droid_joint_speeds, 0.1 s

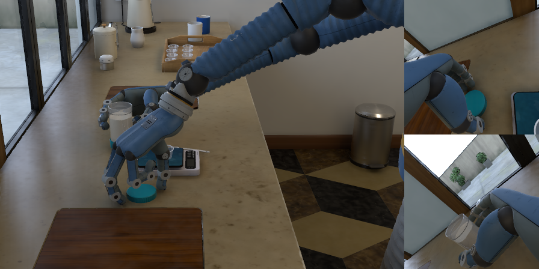R joints 65 27 97 38 10 -22 -35, 1014 -203 77, 31 92 -26, 95 -32 0, 89, tips 27 16 198, 42 131 200, 11 131 199, -18 65 107. L joints 104 -24 -18 51 -14 -30 66, 935 127 25, 0 0 -100, -87 -50 0, 94, tips 26 -14 198, 41 -133 200, 11 -135 200, -19 -65 107. Torso joints 339. Camera 804 1406 717, -2 -92 -39, -100 2 0

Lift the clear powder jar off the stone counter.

[0.00, -0.02, -0.01, -0.03, 0.00, -0.01, 0.01, 0.47, 0.000, 0.000, 0.000, 0.000, -0.014, 0.000, 0.000, -0.013, 0.000, 0.000, 0.000, 0.000, -0.01, 0.01, 0.01, -0.02, -0.01, -0.01, 0.00, 0.51, -0.002, -0.021, -0.001, 0.000, 0.009, 0.000, 0.000, 0.000, 0.000, 0.000, 0.000, 0.000, 0.000]
